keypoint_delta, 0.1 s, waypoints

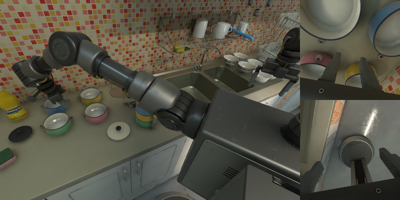R 528 356 516, 0 100 0, 86 0 -51, 110. L -424 577 588, 16 96 23, -56 -11 82, 36. Base. Camera 678, 4 66 75, 100 -7 0

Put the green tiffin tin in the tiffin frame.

R500500500 L469502496472515452461504445 B500500500
